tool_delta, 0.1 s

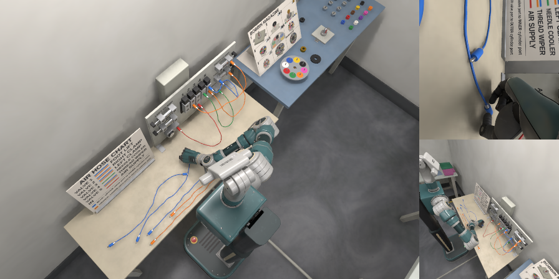R -40 1698 627, -5 77 64, -100 0 -8, 9, tips 17 30 107, 18 65 108, 7 44 74, -10 40 66, -22 39 60. Base. Camera 1702, 4 92 39, 100 -4 0

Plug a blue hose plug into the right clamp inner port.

R502500503500500500499t501499500i500500500m500500500r500500500l500500500 B500500500
